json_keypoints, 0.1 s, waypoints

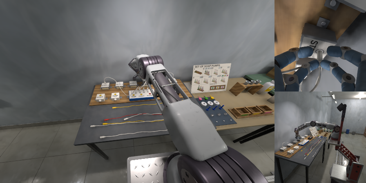R 1019 19 79, 19 -47 -86, 92 38 -1, 22, tips 18 -19 131, 18 19 130, -18 7 144, -18 -10 145. Base. Head -6 45. Camera 230 182 692, 71 -7 -70, -10 -100 0
{"arm": {"points": [996.8, 75.3, 182.2, 999.7, 10.5, 79.0, 1038.8, 26.6, 78.7], "thumb": [18.4, -19.3, 130.7], "index": [18.4, 19.0, 130.4], "middle": [-18.4, 7.4, 144.4], "ring": [-18.4, -9.9, 144.7]}, "base": [0.0, 0.0, 0.000], "head": [-0.100, 0.780]}

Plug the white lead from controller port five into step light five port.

{"arm": {"points": [996.9, 72.2, 186.2, 998.7, 10.0, 81.5, 1037.4, 25.6, 81.2], "thumb": [18.4, -19.3, 130.8], "index": [18.4, 19.6, 130.5], "middle": [-18.4, -4.1, 140.0], "ring": [-18.4, 4.0, 140.1]}, "base": [0.0, -0.2, 0.000], "head": [-0.115, 0.777]}
